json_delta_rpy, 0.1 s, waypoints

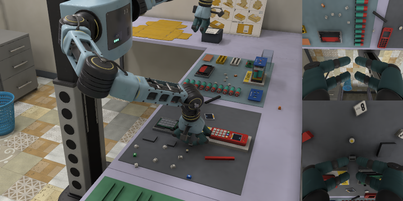R 481 -164 810, 1 29 -96, -100 2 0, 13, tips 19 -15 109, 19 14 109, -19 14 109, -19 -14 109. L 350 338 1050, -12 0 -99, 0 -100 0, 7, tips 19 12 109, 19 -12 109, -19 -12 109, -19 12 109. Base. Camera 713 -1099 1492, -34 81 -48, 92 39 0

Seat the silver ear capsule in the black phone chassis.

{"right": {"rotation": {"roll": -0.3, "pitch": 0.1, "yaw": 0.9}, "grip": 0.06, "thumb": {"thumb_x": 0.0, "thumb_y": 5.0, "thumb_z": 0.0}, "index": {"index_x": 0.0, "index_y": -5.0, "index_z": 0.0}, "middle": {"middle_x": 0.0, "middle_y": -5.0, "middle_z": 0.0}, "ring": {"ring_x": 0.0, "ring_y": 5.0, "ring_z": 0.0}}, "left": {"position": {"x": 0.6, "y": 0.1, "z": -0.2}, "thumb": {"thumb_x": 0.0, "thumb_y": 0.5, "thumb_z": 0.0}, "index": {"index_x": 0.0, "index_y": 0.0, "index_z": 0.1}, "middle": {"middle_x": 0.0, "middle_y": 0.0, "middle_z": 0.1}, "ring": {"ring_x": 0.0, "ring_y": 0.3, "ring_z": 0.2}}, "base": {"forward": 0.4, "left": 0.2, "turn_left": 0.0}}
